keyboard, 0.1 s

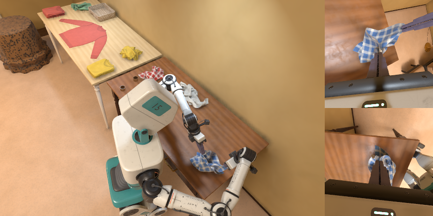R 419 1170 550, -10 96 25, -84 5 -54, 2. L 284 1167 631, 37 89 -27, 38 -41 -83, 2. Base. Camera 2118, 3 77 64, 100 -3 0

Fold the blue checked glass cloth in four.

R> d1 r10 e1 x2 L> r9 w5 i2 e3 x2
